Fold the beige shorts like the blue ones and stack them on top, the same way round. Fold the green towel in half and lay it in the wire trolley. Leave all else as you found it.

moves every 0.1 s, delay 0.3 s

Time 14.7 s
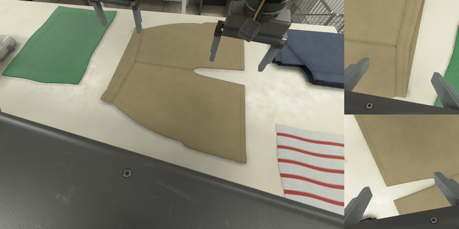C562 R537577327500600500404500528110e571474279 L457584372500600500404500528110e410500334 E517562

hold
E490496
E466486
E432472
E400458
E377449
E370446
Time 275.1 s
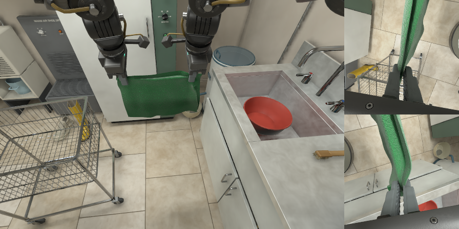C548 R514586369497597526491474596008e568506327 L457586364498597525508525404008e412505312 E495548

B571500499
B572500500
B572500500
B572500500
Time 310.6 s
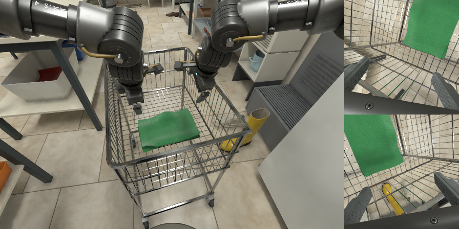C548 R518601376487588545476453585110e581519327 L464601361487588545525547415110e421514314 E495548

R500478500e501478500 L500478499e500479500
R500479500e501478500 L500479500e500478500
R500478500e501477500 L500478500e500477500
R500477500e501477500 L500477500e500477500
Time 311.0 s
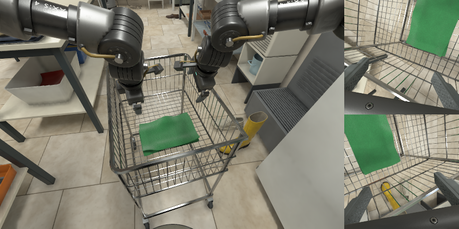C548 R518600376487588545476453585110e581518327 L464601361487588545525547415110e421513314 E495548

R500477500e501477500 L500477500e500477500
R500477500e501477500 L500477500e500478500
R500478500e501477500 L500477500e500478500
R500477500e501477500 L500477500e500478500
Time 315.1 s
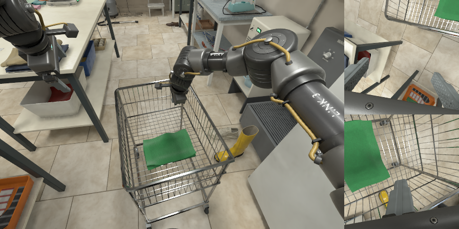C548 R498638397485591539475459588000e553549335 L413572358487588545525547415110e378501287 E495548

hold
R500501500 L500501500
R500504500e500503500 L500504500e501501499
R500509499e500508500 L500508499e501506499
R500513499e500513500 L501513500e501512499
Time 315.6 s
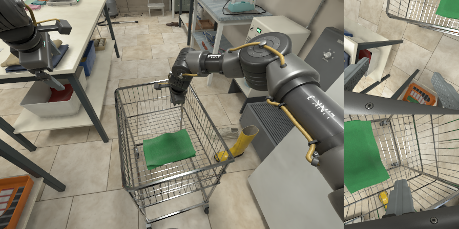C548 R498640397485591539475459588000e551550335 L411571358487588545525547415110e377501286 E495548

R500517500e500517500 L500517500e500518499
R500522501e500521500 L500522500e500522500
R500526500e500525500 L500525500e499524501
R500526500e500525500 L500526500e499524501
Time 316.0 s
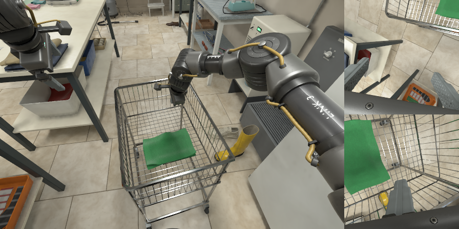C548 R498640397485591539475459588000e551550335 L411571358487588545525547415110e377500285 E495548

R500525500e500524500 L500525500e499524501
R500522500e500522500 L500523500e500522500
R500521500e500522500 L500522499e500522500
R500521500e500522500 L500522499e500522500
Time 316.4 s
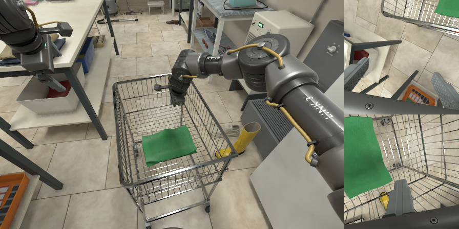C548 R498641397485591539475459588000e551552335 L411572358487588545525547415110e377502286 E495548

R500521500e501521500 L500521500e500522500
R500521500e500521500 L500521500e500521500
R500521500e500521500 L501520500e500521500
R500520500e501521500 L501520500e500521500
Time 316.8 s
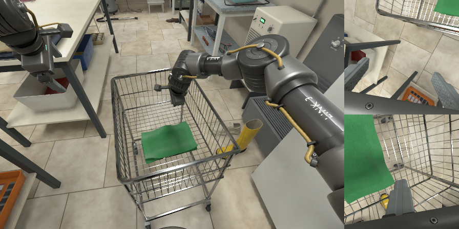C548 R498641397485591539475459588000e551551335 L411573358487588545525547415110e377501286 E495548

R500521500e500522500 L500522500e500522500
R500521500e501521500 L500522500e500521499
R500523500e500522500 L500522500e500522500
R500521500e500521500 L500521500e500522500
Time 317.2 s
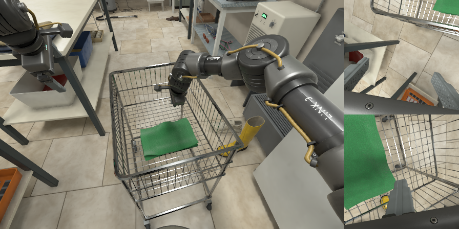C548 R497641397485591539475459588000e551552335 L411573358487588545525547415110e377502286 E495548

R500522500e500522500 L500521499e500522500
R500522500e501522500 L500522499e500522500
R500521499e501521500 L500521500e500522500
R500520500e501520500 L500521500e500521500
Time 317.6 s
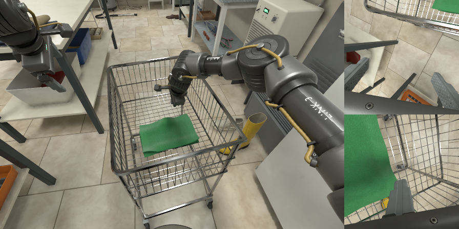C548 R498641397485591539475459588000e550552335 L411573358487588545525547415110e377502286 E495548

R500520500e500520500 L500520500e500521500
R500522500e500522500 L500521500e500521500
R500521500e501521500 L500521500e500521500
R500521500e501521500 L500521500e500521500
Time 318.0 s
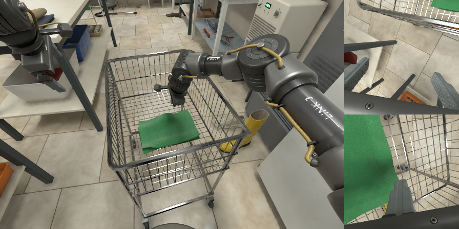C548 R497641397485591539475459588000e551551335 L411573358487588545525547415110e377501286 E495548

R500520500e501520500 L501521500e500521500
R500520500e501520500 L501520499e500521500
R500519500e501519500 L500519499e500520499
R500516500e501517500 L500516500e501519498
